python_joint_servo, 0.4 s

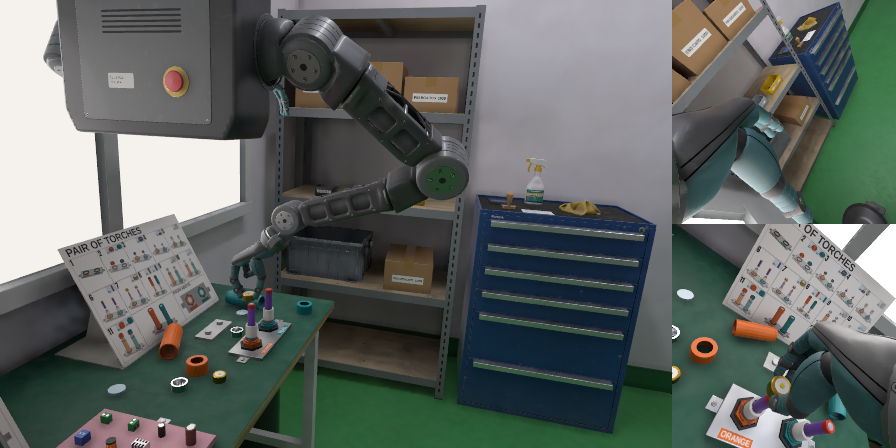R joints 32 52 -98 124 25 -35 1, 180 -58 152, 1 -1 -100, 7 100 0, 22, tips 15 26 124, 24 63 126, 6 63 125, -10 43 56. L joints 62 -5 -6 74 19 -101 -18, 681 98 589, 0 1 -100, -82 58 0, 96, tips 15 12 123, 21 -106 124, 4 -106 125, -13 -107 122. Torso joints 555. Base. Camera -742 -505 563, 94 24 -22, 26 -97 4
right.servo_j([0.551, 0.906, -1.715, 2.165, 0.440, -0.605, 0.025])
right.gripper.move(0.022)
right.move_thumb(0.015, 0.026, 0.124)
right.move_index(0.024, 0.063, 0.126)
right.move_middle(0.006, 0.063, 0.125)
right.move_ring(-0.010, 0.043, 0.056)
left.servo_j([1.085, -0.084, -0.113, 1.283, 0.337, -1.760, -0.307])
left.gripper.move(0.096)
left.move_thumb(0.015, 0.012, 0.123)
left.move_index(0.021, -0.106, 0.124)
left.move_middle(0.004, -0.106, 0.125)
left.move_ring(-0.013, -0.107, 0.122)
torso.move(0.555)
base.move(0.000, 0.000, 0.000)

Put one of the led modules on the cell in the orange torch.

right.servo_j([0.629, 0.904, -1.769, 2.137, 0.560, -0.566, -0.098])
right.gripper.move(0.007)
right.move_thumb(0.016, 0.037, 0.122)
right.move_index(0.023, 0.056, 0.124)
right.move_middle(0.006, 0.059, 0.123)
